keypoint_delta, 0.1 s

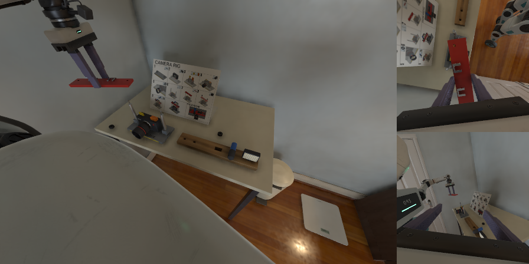R 354 167 106, -77 7 63, 61 34 71, 128. L -372 245 486, 3 100 0, -7 0 -100, 50. Base. Head 38 48. Camera 1362, 0 74 67, 100 0 0

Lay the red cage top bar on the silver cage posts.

R500500500501500500501500500 L547540498485500510508500486 B500500500
